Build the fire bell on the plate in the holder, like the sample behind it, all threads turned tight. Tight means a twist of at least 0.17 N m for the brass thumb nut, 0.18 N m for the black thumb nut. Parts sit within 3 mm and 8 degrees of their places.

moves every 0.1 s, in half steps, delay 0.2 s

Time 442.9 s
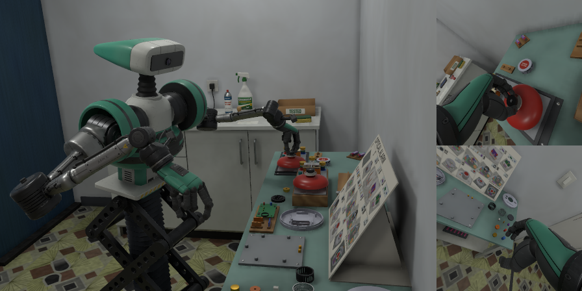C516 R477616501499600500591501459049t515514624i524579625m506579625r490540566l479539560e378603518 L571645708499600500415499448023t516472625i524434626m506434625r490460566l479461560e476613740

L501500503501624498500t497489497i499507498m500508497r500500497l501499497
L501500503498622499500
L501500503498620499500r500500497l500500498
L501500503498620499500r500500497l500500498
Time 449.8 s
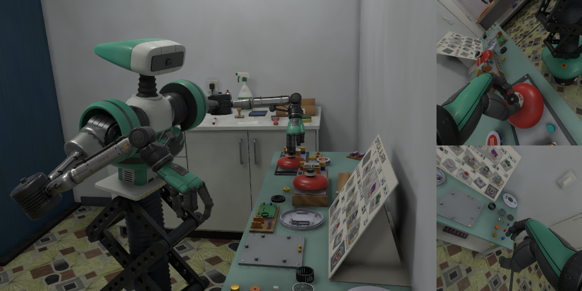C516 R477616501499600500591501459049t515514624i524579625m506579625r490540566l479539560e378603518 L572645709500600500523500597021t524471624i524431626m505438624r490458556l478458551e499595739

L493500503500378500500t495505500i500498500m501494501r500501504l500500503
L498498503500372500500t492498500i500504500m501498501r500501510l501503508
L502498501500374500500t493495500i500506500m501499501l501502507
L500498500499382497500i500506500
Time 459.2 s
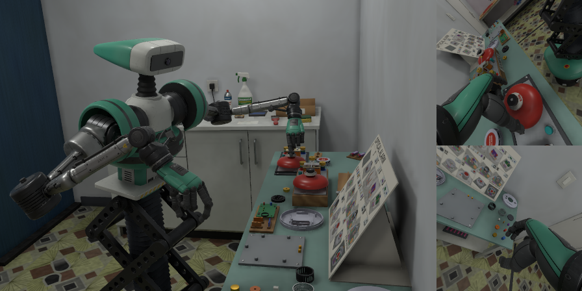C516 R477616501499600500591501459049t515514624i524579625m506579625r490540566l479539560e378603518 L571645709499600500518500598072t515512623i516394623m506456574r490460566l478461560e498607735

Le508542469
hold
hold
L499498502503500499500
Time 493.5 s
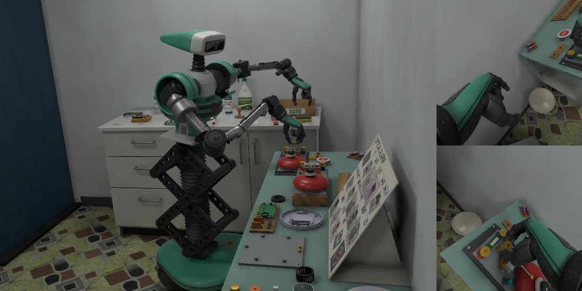C516 R579645744499600500599501483017t515532624i524563625m507565624r490540561l479539555e493628702 L604616818500600500417500555041t515491625i515415626m506457574r490460566l479461559e533576899

R500498500499528502500t499500500i500501500m501501500
R499500497499460502500t500499500i500502500m501502500
R499500497499408502500t501499500i500503500m500502500
R497500498500382500500t500499499i500503500m500503500e457486424
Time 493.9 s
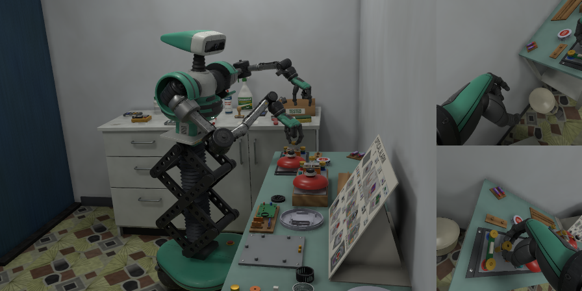C516 R580645744499600500583501444019t514530624i524563625m507566624r490540561l479539556e496629707 L605616818500600500417500555041t515491625i515415626m506457574r490460566l479461559e533576899

R498498499500374500500t500501500i500498501m500499501r500500504l500500504
R498498499501374498500m500496500
R501498498503382499500t500499500i500495500m500496500
R501498498504420498500i500498499m500495500
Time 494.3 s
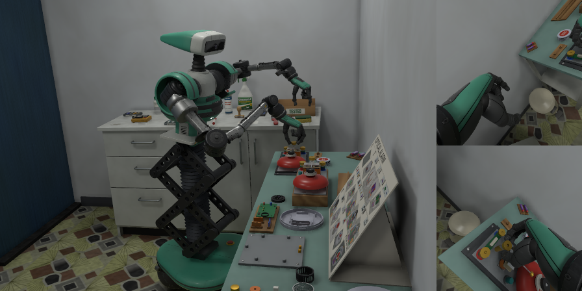C516 R580645743498600498598502521022t515529624i524565626m507567625r490540564l479539558e490625694 L604616817500600500417500555041t515491625i515415626m506457574r490460566l479461559e533576899

R500498500504470498500t500504499i499496499m500499500
R497498501503538499500t501509498i499494498m499498499r500501498l500500498
R497498501499590502500t501514497i499492498m499497498r500500497
R499498502500618500500t502512497m500495498l501500497
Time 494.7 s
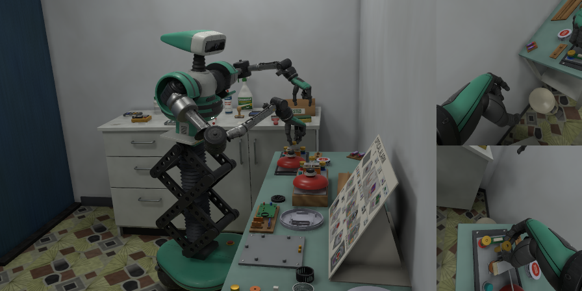C516 R580645743499600500581501559019t515529624i524563626m507563625r490540566l479539560e490623692 L605617817500600500417500555041t515491625i515415626m506457574r490460566l479461559e533576899

R499498502500624500500i498491497m500495498r500500497
R501498503500626500500r500500497l501501498
R501498503498618499500t503508498i498493498m500497499r500500498l500500498
R501498503498580499500t501503500i500498500m500499500r500500501l500500501
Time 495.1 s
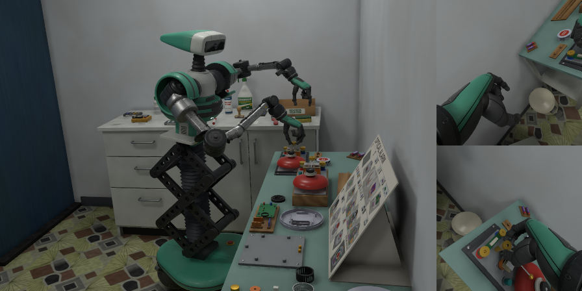C516 R580645743499600500600501494016t513532624i525563626m506563625r490540562l479539557e491627698 L604616817500600500417500555041t515491625i515415626m506457574r490460566l479461559e533576899

R499498502498528499500t500500499i501501500m500501500
R500498500499462502500t500499500i501502500m500502500r500500502
R500500500499408502500t501499500i500503500m500502500
R499498497500382500500t501498500i500503500m500503500
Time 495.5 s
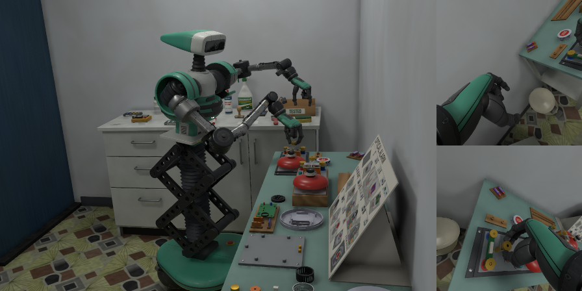C516 R580645744500600500581500442018t513530624i525563626m506563625r491540562l479540557e497628708 L605616818500600500417500555041t515491625i515415626m506457574r490460566l479461559e533576899

R498498499501376498500t502502501i499495500m500501501r499500503l500499503
R498498499501374498500t502504500
R501498498501382498500i499494499m500501500
R502498497503422499500i499497499m500499499
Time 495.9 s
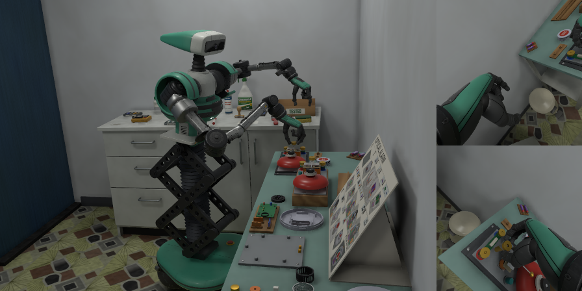C516 R580645744498600499599502510022t514529624i525566626m506567625r490540563l479539558e491626696 L604616817500600500417500555041t515491625i515415626m506457574r490460566l479461559e533576899

R501498498503472499500t500507498i499496498m500496498r500501499l500501498
R500498500500538500500t499512496i499494498m500494498r500500497l501500497
R500500500500590500500t499513496i499493498m500494499l501500497
R500498500500618500500r500500497l501500497
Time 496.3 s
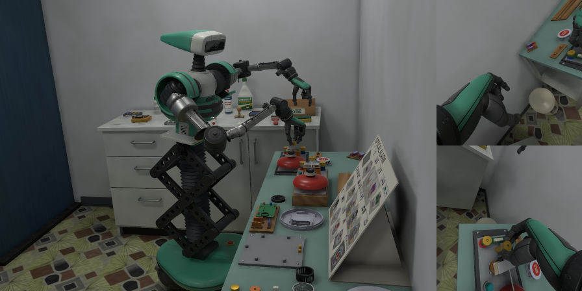C516 R580645743499600499580501559018t516531624i524562625m506565624r490540565l479539559e491623692 L605616818500600500417500555041t515491625i515415626m506457574r490460566l479461559e533576899

R500498500500624500500r500500497
R503498499500626500500t500511497m500494498l500500498
R501498498498618499500r500501497l500500498
R501498498498578499500
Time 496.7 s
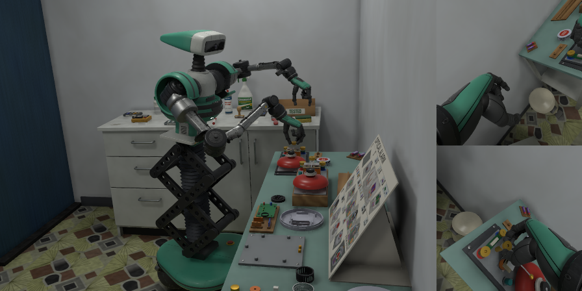C516 R579645744498600500599502483016t515532624i525562625m506565625r490540561l479539555e494628702 L604616818500600500417500555041t515491625i515415626m506457574r490460566l479461559e533576899

R498498499498532499500r500501497l501501498
Rt501508498i499497499m499496498l500501498
Rt501509497i499496499r500501498
R499498497t501507498i499496499
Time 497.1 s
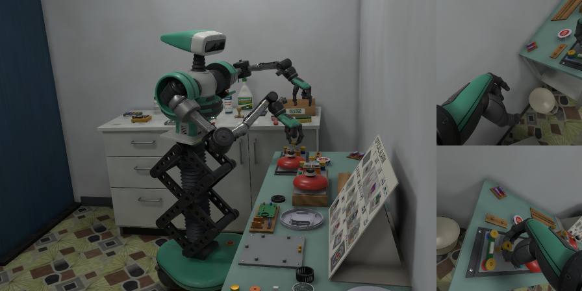C516 R580645744499600500581501441016t514532624i525561625m507565625r490541559l479540554e498628709 L605616818500600500417500555041t515491625i515415626m506457574r490460566l479461559e533576899

R499498497500502500500t500502500i500498500m500499500r500500501
R499498497500496500500t499500500i500500499m501501501l501500501
R499500497500454500500t499499500i500501500m501502501e482494462
R499500497499406502500t500498500i500502500m501502500
